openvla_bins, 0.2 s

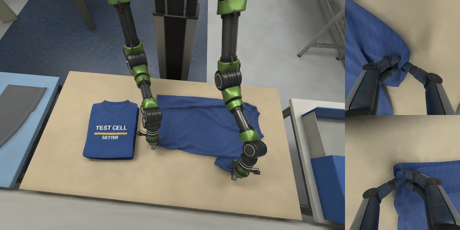R -101 156 930, 0 40 92, 11 -91 40, 0, tips 0 -8 142, 12 9 145, -12 9 145. L 325 300 864, -2 42 91, -34 85 -40, 2, tips 0 8 142, 12 -11 145, -12 -10 145. Base. Camera 942, 1 -39 -92

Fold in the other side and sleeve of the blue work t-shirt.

127 127 124 126 128 129 0 128 128 128 128 127 128 128 128 128 132 131 120 121 124 121 0 128 128 128 128 128 128 128 128 128 128 128 128
